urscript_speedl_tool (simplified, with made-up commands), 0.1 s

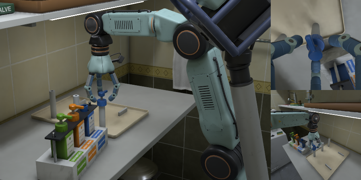R -115 448 1250, 1 100 1, 23 1 -97, 49, tips 0 -33 146, 28 16 147, -28 16 147. Base. Camera 1428, 0 32 95, 100 0 0

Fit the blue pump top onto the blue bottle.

speedl(in_tool([-0.001, 0.000, 0.046, 0.00, 0.00, 0.00]), a=5)
rq_move(168)
set_thumb([0.000, 0.000, 0.000])
set_index([0.000, 0.000, 0.000])
set_middle([0.000, 0.000, 0.000])
set_base([0.000, 0.000, 0.00])
